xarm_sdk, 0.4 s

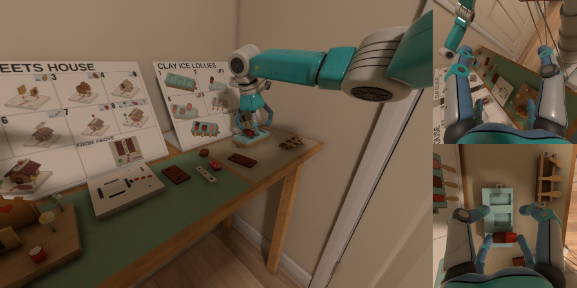R 568 -464 66, 3 -33 -94, -79 57 -23, 68, tips 0 -41 123, 40 0 123, 0 41 123, -41 0 123. L 376 118 265, -19 -82 -54, -97 25 -4, 126, tips 0 73 123, 73 0 123, 0 -73 123, -73 0 123. Base. Camera 155 -49 264, 77 -48 -43, -53 -85 0
right.set_servo_cartesian([568.1, -464.0, 65.7, -166.2, -14.1, -129.2])
right.set_gripper_position(459)
right.move_thumb(0.0, -40.7, 123.2)
right.move_index(40.1, 0.0, 122.7)
right.move_middle(0.0, 40.7, 123.3)
right.move_ring(-40.6, 0.0, 123.0)
left.set_servo_cartesian([376.2, 117.5, 264.8, -176.2, -57.1, -107.9])
left.set_gripper_position(850)
left.move_thumb(0.0, 72.7, 123.1)
left.move_index(72.8, 0.0, 123.1)
left.move_middle(0.0, -72.8, 123.1)
left.move_ring(-72.8, 0.0, 123.1)
base.move(0.0, 0.0, 0.0)

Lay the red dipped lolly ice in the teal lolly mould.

right.set_servo_cartesian([572.4, -459.2, 63.4, -166.3, -14.1, -128.9])
right.set_gripper_position(359)
right.move_thumb(0.0, -40.8, 123.4)
right.move_index(40.4, 0.0, 122.6)
right.move_middle(0.0, 36.0, 123.1)
right.move_ring(-36.2, 0.0, 123.2)
left.set_servo_cartesian([376.0, 117.4, 264.9, -176.1, -57.1, -108.0])
